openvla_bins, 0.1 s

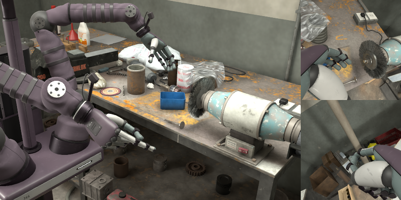R -34 97 963, 74 29 61, 39 56 -73, 0, tips 34 88 106, 30 117 141, 5 31 67, -9 30 61, -21 30 56. L 49 -150 1435, 18 91 -37, -73 -13 -67, 114, tips 15 24 137, 21 -109 141, 4 -109 141, -13 -110 136, -28 -111 118. Camera 1677, 2 -90 -44

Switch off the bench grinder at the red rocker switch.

130 128 129 127 127 127 0 128 128 128 128 128 128 128 128 128 128 128 128 128 128 128 128 128 128 128 128 128 255 128 128 128 128 128 128 128 128 128 128 128 128 128 128 128
